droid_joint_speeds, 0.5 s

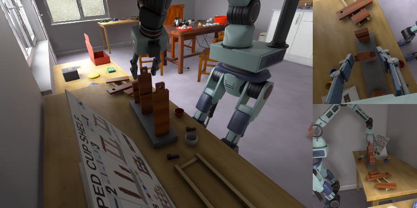R joints -8 39 8 86 -35 73 -50, 550 -10 222, -9 -51 -86, -99 17 0, 62. Torso joints 382. Base. Camera 824 525 459, -43 -73 -54, -84 54 -5

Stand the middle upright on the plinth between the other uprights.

[0.03, -0.06, 0.01, 0.01, 0.03, 0.02, -0.06, 0.55, 0.000, 0.000, 0.000, 0.000]
